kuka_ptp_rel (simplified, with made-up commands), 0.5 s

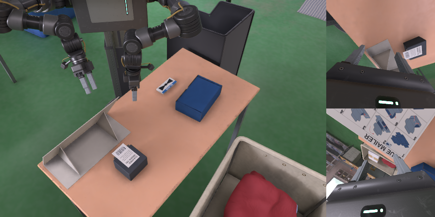R joints 111 24 -109 131 -63 -30 109, 517 -105 346, 57 26 -78, -82 17 -54, 70. L joints 101 14 -107 110 -69 2 98, 469 75 253, 4 -8 -100, 100 5 3, 86. Torso joints 856. Base. Camera 1374 132 1252, -62 6 -78, 10 99 -1

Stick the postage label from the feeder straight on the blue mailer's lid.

R: PTP_REL {A1 -0.07, A2 0.61, A3 -0.01, A4 0.30, A5 0.18, A6 -0.14, A7 -0.37}
L: PTP_REL {A1 -8.35, A2 16.69, A3 -2.05, A4 -2.12, A5 14.42, A6 -16.09, A7 -12.60}
L: GRIP(66.3)
